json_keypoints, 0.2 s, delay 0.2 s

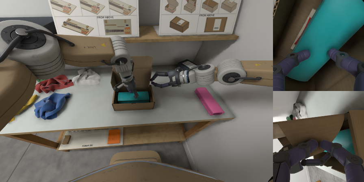R 478 -118 960, 41 76 -50, -24 -44 -87, 3, tips 0 -9 145, 0 10 146. L 465 0 872, 11 -14 -98, 82 58 0, 29, tips 0 24 145, 0 -21 145. Base. Head -3 49. Camera 104 -7 1313, 66 -3 -75, -5 -100 0
{"right": {"points": [428.8, -209.5, 1020.2, 480.9, -113.1, 969.9, 475.5, -123.1, 950.3], "thumb": [0.0, -9.3, 145.3], "index": [0.0, 10.0, 146.4]}, "left": {"points": [452.1, 17.1, 989.8, 484.9, 13.9, 871.9, 444.9, -14.4, 871.7], "thumb": [0.0, 24.2, 144.9], "index": [0.0, -21.4, 144.6]}, "base": [0.0, 0.0, 0.000], "head": [-0.051, 0.852]}

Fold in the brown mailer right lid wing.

{"right": {"points": [440.5, -155.9, 1019.3, 509.4, -69.9, 970.0, 501.3, -79.7, 948.2], "thumb": [0.0, -12.5, 146.2], "index": [0.0, 9.6, 146.8]}, "left": {"points": [452.0, 17.6, 986.2, 486.8, 16.1, 868.1, 442.1, -15.7, 868.1], "thumb": [0.0, 26.1, 146.0], "index": [0.0, -25.4, 146.7]}}
